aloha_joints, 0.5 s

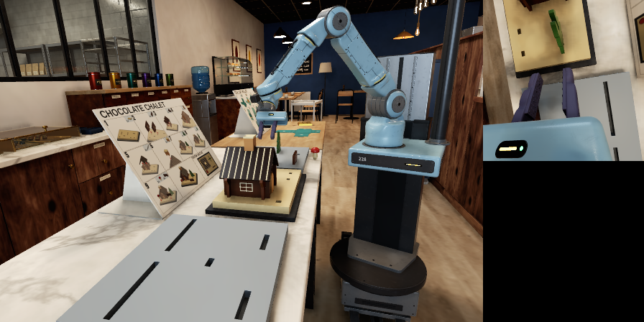R joints 33 37 -8 104 -89 -50 -109, 580 -275 954, 66 24 -71, 34 -94 1, 30. Torso joints 505. Base. Camera 1379 256 1132, -76 -59 -27, -60 80 -5
[0.580, 0.645, -0.146, 1.822, -1.547, -0.868, -1.910, 0.42, 0.505, 0.000, 0.000, 0.000]

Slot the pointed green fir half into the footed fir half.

[0.730, 0.531, -0.216, 1.972, -1.612, -1.014, -1.967, 0.42, 0.505, 0.000, 0.000, 0.000]
